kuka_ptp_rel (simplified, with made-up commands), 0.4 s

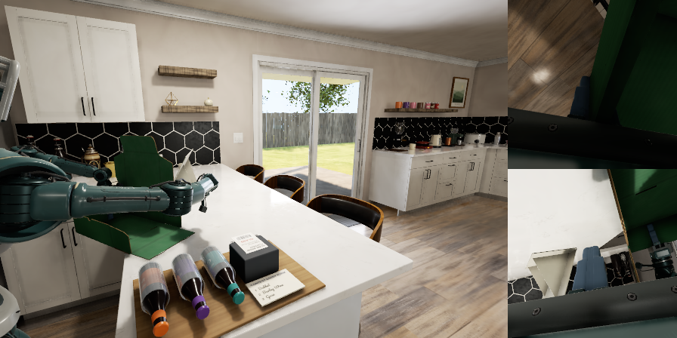R joints 78 34 -85 60 -46 59 -69, 613 -107 104, 11 81 -58, -98 19 8, 0. L joints 97 50 -114 99 92 -71 49, 468 255 22, 0 0 -100, 1 -100 0, 9. Torso joints 455. Base. Camera -129 -878 466, 86 47 -20, 48 -88 -1

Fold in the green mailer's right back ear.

R: PTP_REL {A1 0.37, A2 9.67, A3 -6.35, A4 21.27, A5 -10.00, A6 -14.47, A7 12.96}
L: PTP_REL {A1 -0.01, A2 0.05, A3 -0.01, A4 0.03, A5 -0.02, A6 0.03, A7 -0.02}
L: GRIP(0.0)
